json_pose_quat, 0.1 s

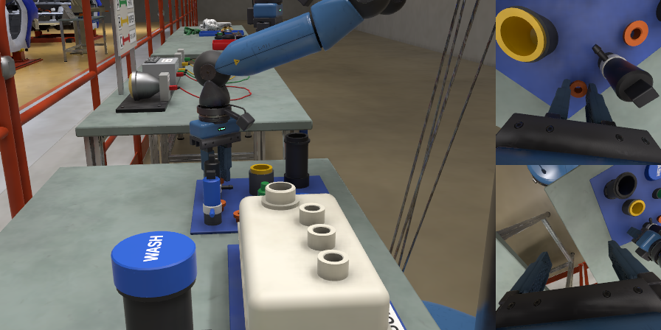R 460 39 253, 0 0 -100, 0 100 0, 94. L 533 241 33, 0 0 -100, 64 76 0, 28. Base. Camera 219 1256 400, 22 -92 -31, -97 -23 -2
{"right": {"position": [0.460, 0.039, 0.253], "rotation": [0.000, 0.000, -1.000, 0.000], "gripper": 0.094}, "left": {"position": [0.533, 0.241, 0.033], "rotation": [0.001, -0.343, -0.939, 0.002], "gripper": 0.028}, "base": [0.000, 0.000, 0.000]}

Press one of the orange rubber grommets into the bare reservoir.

{"left": {"position": [0.530, 0.244, 0.068], "rotation": [0.001, -0.343, -0.939, 0.001], "gripper": 0.000}}
